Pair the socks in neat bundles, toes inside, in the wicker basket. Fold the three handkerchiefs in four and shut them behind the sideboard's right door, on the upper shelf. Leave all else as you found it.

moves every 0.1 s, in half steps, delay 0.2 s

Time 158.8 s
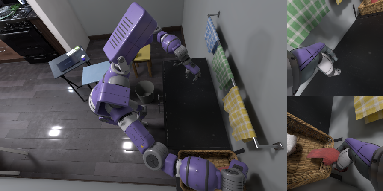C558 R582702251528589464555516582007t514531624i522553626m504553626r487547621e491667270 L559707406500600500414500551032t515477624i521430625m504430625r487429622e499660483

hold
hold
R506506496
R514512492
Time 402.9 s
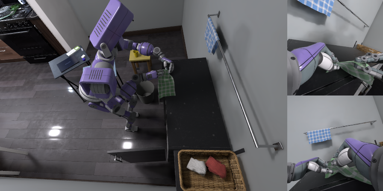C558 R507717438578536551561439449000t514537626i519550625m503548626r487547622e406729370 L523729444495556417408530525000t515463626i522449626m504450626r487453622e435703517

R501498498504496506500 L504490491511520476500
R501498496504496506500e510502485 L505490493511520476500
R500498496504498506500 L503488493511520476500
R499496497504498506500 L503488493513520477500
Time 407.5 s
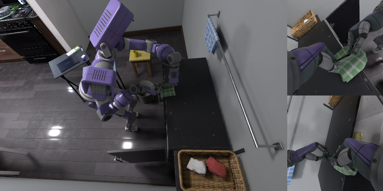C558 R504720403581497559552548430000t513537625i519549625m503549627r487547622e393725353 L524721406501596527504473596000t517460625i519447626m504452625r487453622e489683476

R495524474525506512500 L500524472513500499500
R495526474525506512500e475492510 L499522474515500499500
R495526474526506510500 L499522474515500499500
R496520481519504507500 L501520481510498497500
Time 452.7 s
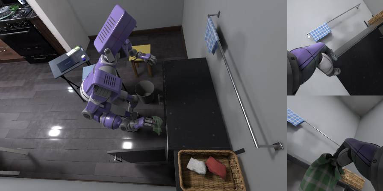C558 R487728330594532492532405497000t513536625i520551626m503551626r487547622e366722356 L489742481559577476428564529030t515476624i521430625m504430625r487430622e395674534

R500538500e500532500 L500538500e490544492
R500540500e501532498 L500540500e492546493
R500540500e501532498 L500538500e490544492
R500538500e501532498 L500536500e492542493
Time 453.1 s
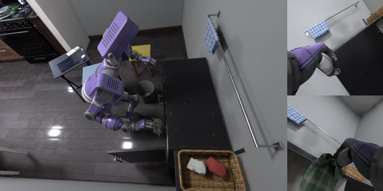C558 R487736330595532492531405497000t513536625i520551626m503551626r487547622e367729356 L489749481559577476429564529030t515476624i521430625m504430625r487430622e393685532

R500540500e502534501 L500540500e494542493
R500538500e502534501 L500540500e496542494
R500542500499500502500e503534499 L502542501e496544494
R500542500e503534499 L500542500e496544494
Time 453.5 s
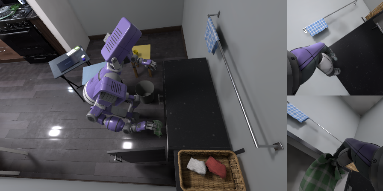C558 R487745330595532492531405497000t513536625i520551626m503551626r487547622e367736356 L489758481559577476429564529030t515476624i521430625m504430625r487430622e392694531

R500540500e503534499 L500542500e496542494
R500540500e503536499 L500540500e496542494
R502542501e503536499 L500540500e496542494
R500544500e504536500 L500542500e498542493
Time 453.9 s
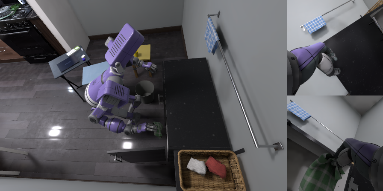C558 R487754330594532492532405497000t513536625i520551626m503551626r487547622e367744356 L489767481559577476429564529030t515476624i521430625m504430625r487430622e391704529

R500544500e504536501 L502544501e500542494
R500540500e502536501 L502542501e500540494
R500542500e503538499 L500544500e500540494
R500546500e504538500 L500544500e498542493
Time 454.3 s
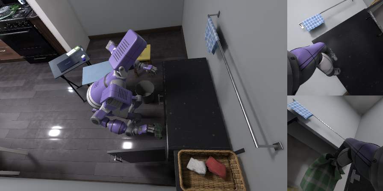C558 R487763330594532492532405497000t513536625i520551626m503551626r487547622e368752356 L490777481559577476429564529030t515476624i521430625m504430625r487430622e390713528

R500544500e504538500 L500542500e498540493
R500542500e504538500 L500542500e498540493
R500542500e504536500 L501544498e499542491
R500540500e504534500 L501540498e499540491
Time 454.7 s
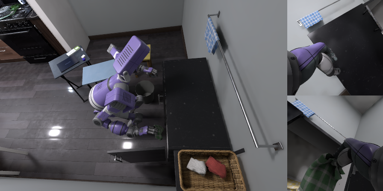C558 R487773330594532492532405497000t513536625i520551626m503551626r487547622e369760356 L489786481559577476428564529030t515476624i521430625m504430625r487430622e390722526

R500540500e504534500 L500538500e499536491
R500538500501500498500e503534499 L499538502e497536490
R500530500e503532499 L500532500e497532490
R500522500e501524498 L500522500501500498500e495524492
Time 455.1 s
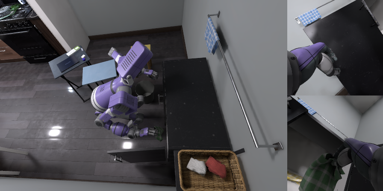C558 R487782330594532492532405497000t513536625i520551626m503551626r487547622e369767356 L490795481559577476429564529030t515476624i521430625m504430625r487430622e390730524

R500514500e501514498 L500514500e495518492
Le492512493
hold
hold
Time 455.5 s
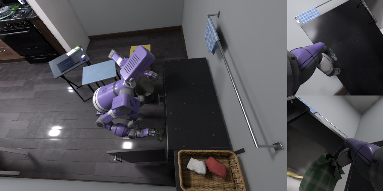C558 R487785330595532492531405497000t513536625i520551626m503551626r487547622e369771356 L490798481560577476429564529030t515476624i521430625m504430625r487430622e388734522

hold
hold
R514502492
R530500484
R547500478
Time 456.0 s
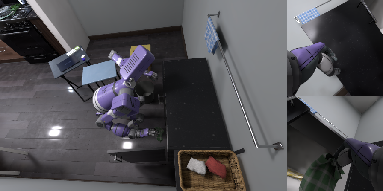C558 R488785330595532492531405497000t513536625i520551626m503551626r487547622e370771355 L490798481560577476429564529030t515476624i521430625m504430625r487430622e388734522

R557500475
R560500474
R562502473
R563502475
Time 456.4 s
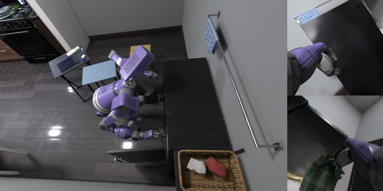C558 R499785325595531492531405497000t513536625i520551626m503551626r487547622e379779348 L490798481560577476429564529030t515476624i521430625m504430625r487430622e388734522

R563500477498500499500
R562500479
R557500479
R536500486
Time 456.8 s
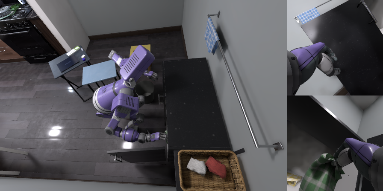C558 R514785320595531492531405498000t513536625i520551626m503551626r487547622e391787341 L490798481560577476429564529030t515476624i521430625m504430625r487430622e388734522

R512500496
hold
hold
R526502493501502503500
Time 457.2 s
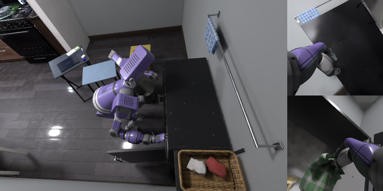C558 R519785318595531492531405498000t513536625i520551626m503551626r487547622e395788339 L490798481560577476429564529030t515476624i521430625m504430625r487430622e388734522

R554502487501504503500
R566502485
R565502487499502502500
R567502487499502502500
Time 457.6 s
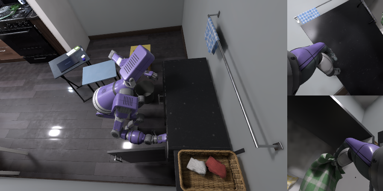C558 R528785316594532490532405497000t513536625i520551626m503551626r487547622e404792337 L490798481560577476429564529030t515476624i521430625m504430625r487430622e388734522

R566502489499504502500
R568504492501504503500
R568504492
R568504490499502502500
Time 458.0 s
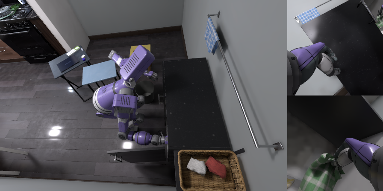C558 R541786314594533488533406496000t513536625i520551626m503551626r487547622e419795335 L490798481560577476429564529030t515476624i521430625m504430625r487430622e388734522

R564504490499502502500
R538502496
hold
hold
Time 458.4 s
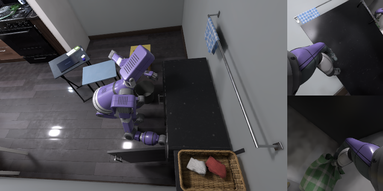C558 R555787313593534487534406496000t513536625i520551626m503551626r487547622e431796334 L490798481560577476429564529030t515476624i521430625m504430625r487430622e388734522

R527502496
R557504492
R568506492501500503500
R565506493
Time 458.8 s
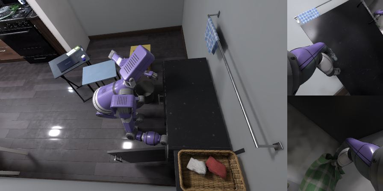C558 R560787312593534487534406496000t513536625i520551626m503551626r487547622e437796333 L490798481560577476429564529030t515476624i521430625m504430625r487430622e388734522

R567506494
R564506495499500502500
R553504495
R539502498
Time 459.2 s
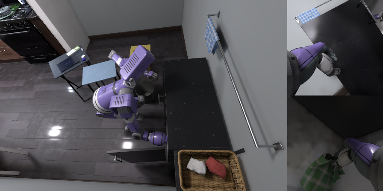C558 R575789311593535488535406495000t513536625i520551626m503551626r487547622e452793333 L490798481560577476429564529030t515476624i521430625m504430625r487430622e388734522

R522502500
R506502500
hold
hold
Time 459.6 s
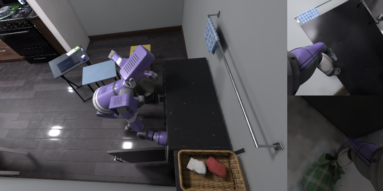C558 R582789311593536487535407496000t513536625i520551626m503551626r487547622e457791333 L490798481560577476429564529030t515476624i521430625m504430625r487430622e388734522

hold
hold
hold
hold
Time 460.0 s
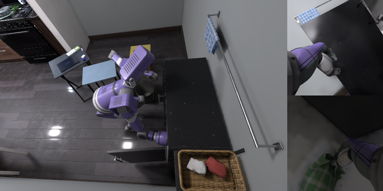C558 R582789311593536487535407495000t513536625i520551626m503551626r487547622e457791333 L490798481560577476429564529030t515476624i521430625m504430625r487430622e388734522

hold
hold
hold
hold
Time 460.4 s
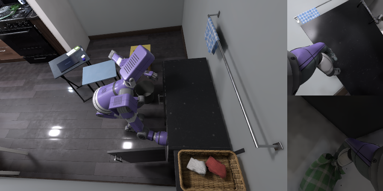C558 R582789311593536487535407495000t513536625i520551626m503551626r487547622e457791333 L490798481560577476429564529030t515476624i521430625m504430625r487430622e388734522

hold
hold
hold
hold
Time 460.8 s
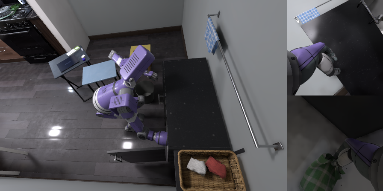C558 R582789311593536487535407496000t513536625i520551626m503551626r487547622e457791333 L490798481560577476429564529030t515476624i521430625m504430625r487430622e388734522

hold
hold
hold
hold
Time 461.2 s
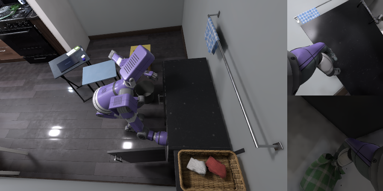C558 R582789311593536487535407496000t513536625i520551626m503551626r487547622e457791333 L490798481560577476429564529030t515476624i521430625m504430625r487430622e388734522

hold
hold
hold
hold
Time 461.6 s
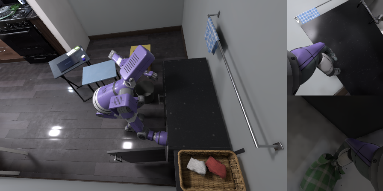C558 R582789311593536487535407495000t513536625i520551626m503551626r487547622e457791333 L490798481560577476429564529030t515476624i521430625m504430625r487430622e388734522

hold
hold
hold
hold
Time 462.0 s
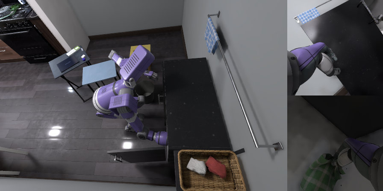C558 R582789311593536487535407495000t513536625i520551626m503551626r487547622e457791333 L490798481560577476429564529030t515476624i521430625m504430625r487430622e388734522

hold
hold
hold
hold
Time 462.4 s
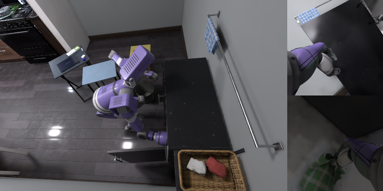C558 R582789311593536487535407495000t513536625i520551626m503551626r487547622e457791333 L490798481560577476429564529030t515476624i521430625m504430625r487430622e388734522

R503506499501500503500
R503514497500500504500
R503520497500500504500
R501522496502500507500
R497520497502500507500
R491518496502500507500
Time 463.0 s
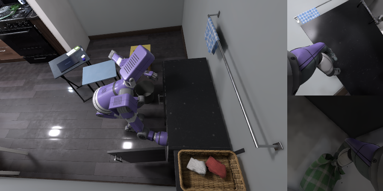C558 R582793310591539488538408495000t513536625i520551626m503551626r487547622e458790332 L490798481560577476429564529030t515476624i521430625m504430625r487430622e388734522

R482516497501500509500
R477512500502500507500
R475512499502500507500
R475514499502500507500
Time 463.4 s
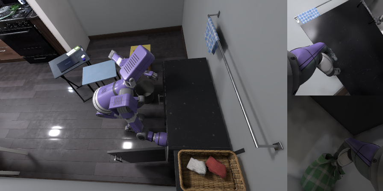C558 R579797309589545488544411494000t513536625i520551626m503551626r487547622e454791331 L490798481560577476429564529030t515476624i521430625m504430625r487430622e388734522

R477514500502500507500
R481514499502500507500
R489510500
hold
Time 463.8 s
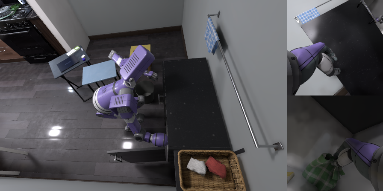C558 R574800309586549488549413493000t513536625i520551626m503551626r487547622e448792329 L490798481560577476429564529030t515476624i521430625m504430625r487430622e388734522

R500500500
hold
hold
hold
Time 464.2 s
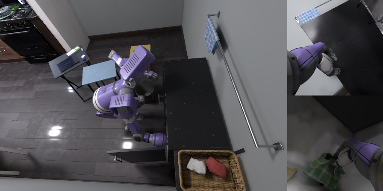C558 R573801309586550489549413493000t513536625i520551626m503551626r487547622e448792329 L490798481560577476429564529030t515476624i521430625m504430625r487430622e388734522

R492508499500500504500
R483514500500500506500
R479516498500500506500
R481514499502500507500
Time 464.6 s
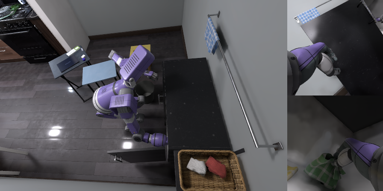C558 R571802309585552489552415493000t513536625i520551626m503551626r487547622e446792329 L490798481560577476429564529030t515476624i521430625m504430625r487430622e388734522

R486512499502500507500
R489510500500500504500
R494508500
hold
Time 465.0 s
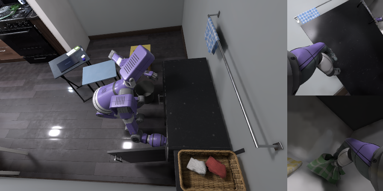C558 R568805309582556489555417493000t513536625i520551626m503551626r487547622e443792327 L490798481560577476429564529030t515476624i521430625m504430625r487430622e388734522

hold
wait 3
R496502500497500503500
R492504499493500506500
R488508498491500507500
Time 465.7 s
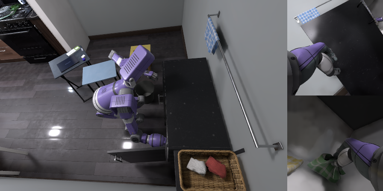C558 R567806309582557488556418493000t513536625i520551626m503551626r487547622e442792327 L490798481560577476429564529030t515476624i521430625m504430625r487430622e388734522

R486512499486500508500
R485514501486498509500
R487512501486498509500
R486512503486500509500
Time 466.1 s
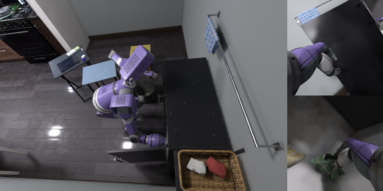C558 R564808308578560483561421501000t513536625i520551626m503551626r487547622e439792326 L490798481560577476429564529030t515476624i521430625m504430625r487430622e388734522

R488514504488500508500
R487514506488500508500
R487514506490500509500
hold
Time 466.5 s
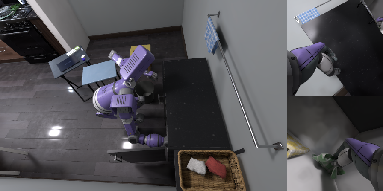C558 R561811309574563477566425509000t513536625i520551626m503551626r487547622e436792325 L490798481560577476429564529030t515476624i521430625m504430625r487430622e388734522

R497502501497500501500
hold
R500500500
hold
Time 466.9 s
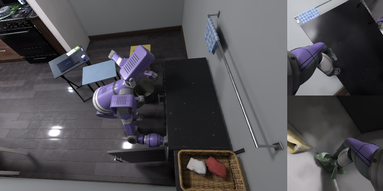C558 R560812309573564475567427511000t513536625i520551626m503551626r487547622e435792325 L490798481560577476429564529030t515476624i521430625m504430625r487430622e388734522

hold
R497506503497502503500
R491512507495502507500
R491514512500502506500
R495512513505500504500
R496510516508500501500
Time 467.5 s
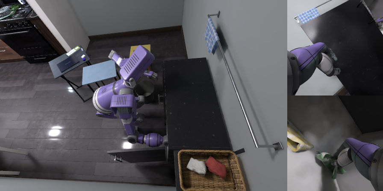C558 R559814310571565473570429512000t513536625i520551626m503551626r487547622e434793327 L490798481560577476429564529030t515476624i521430625m504430625r487430622e388734522

R498510516508502501500
R498510516510502502500
R499510514514500501500
R498510512514500501500
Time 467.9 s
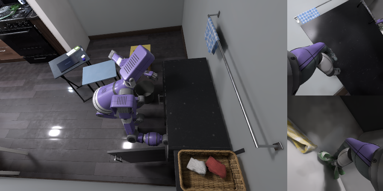C558 R558816314570568476571430507000t513536625i520551626m503551626r487547622e434794329 L490798481560577476429564529030t515476624i521430625m504430625r487430622e388734522

R499508508511500500500
R500504506506500500500
hold
hold
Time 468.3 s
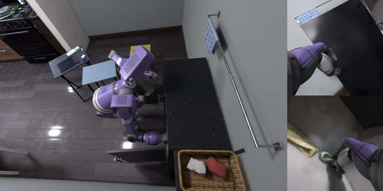C558 R558818316569570483571430500000t513536625i520551626m503551626r487547622e434794329 L490798481560577476429564529030t515476624i521430625m504430625r487430622e388734522

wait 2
Ri499484493
Rt504519493i500491496m501497497r500505501
Rt502503497i500505499m501508499r500512501
Rt501492499i499515501m501513500r500516501
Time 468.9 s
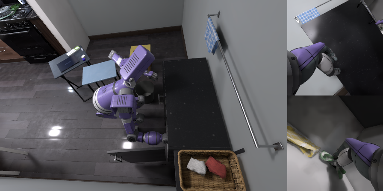C558 R558818316569570483571430500000t514536625i523550626m503551626r487548622e434794329 L490798481560577476429564529030t515476624i521430625m504430625r487430622e388734522

Rt501489500i499516500m500514500r501510499
Rm500509500r500508499
Rt500496500i499504499r500505499
hold
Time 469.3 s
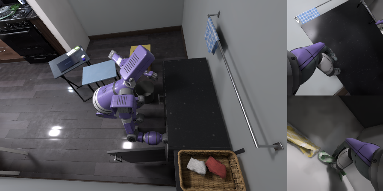C558 R558818316569570483571430500023t515528624i521566626m504566625r488563622e434794329 L490798481560577476429564529030t515476624i521430625m504430625r487430622e388734522

Ri500499500m500499500
Rm500499500
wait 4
R491500501502500501500
R482500502
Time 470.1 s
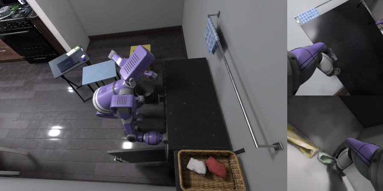C558 R557818316569570483571430500024t515527624i521566625m504566625r488567621e434794329 L490798481560577476429564529030t515476624i521430625m504430625r487430622e388734522

R473500503503500499500
R468498505505500498500
R464498505505500498500
R466494506506500496500
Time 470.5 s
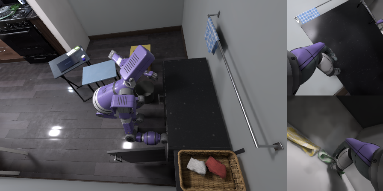C558 R551818317569570485571430498024t515527624i521566625m504566625r488567621e428794329 L490798481560577476429564529030t515476624i521430625m504430625r487430622e388734522

R467492507506500496500
R468488505506500496500
R472486506504500495500
R474486507502500494500
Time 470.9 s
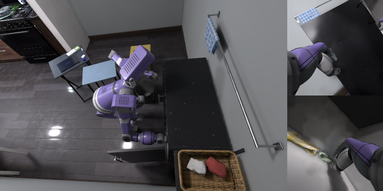C558 R545816318571569488569428496024t515527624i521566625m504566625r488567621e420794330 L490798481560577476429564529030t515476624i521430625m504430625r487430622e388734522

R485492505
hold
R500500500
hold
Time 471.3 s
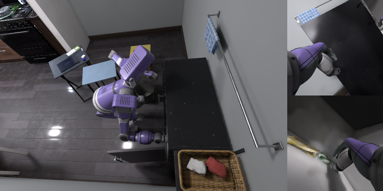C558 R541814319573568489567426495024t515527624i521566625m504566625r488567621e417793331 L490798481560577476429564529030t515476624i521430625m504430625r487430622e388734522

R497498501
R489490502501500496500
R479482505502500494500
R476476508500500494500
R477474508500500496500
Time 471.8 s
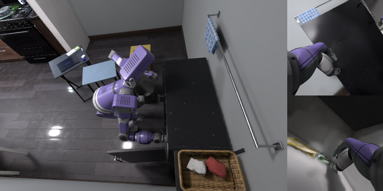C558 R539812319574566489566425494024t515527624i521566625m504566625r488567621e414793332 L490798481560577476429564529030t515476624i521430625m504430625r487430622e388734522

R478472507501500496500
R480470507502498494500
R480466507502498494500
R483466506502500494500
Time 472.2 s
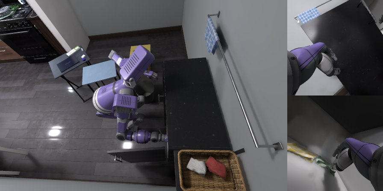C558 R534806321577563490563423494024t515527624i521566625m504566625r488567621e408792333 L490798481560577476429564529030t515476624i521430625m504430625r487430622e388734522

R487470506
R490478505500500496500
R495486502
hold
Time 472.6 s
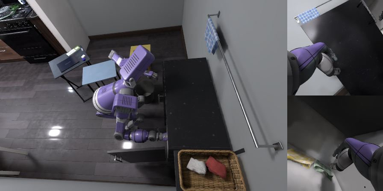C558 R531799322579560491560420493024t515527624i521566625m504566625r488567621e405791333 L490798481560577476429564529030t515476624i521430625m504430625r487430622e388734522

hold
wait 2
R485492505501500498500
R470482512500498494500
R453476521499498491500
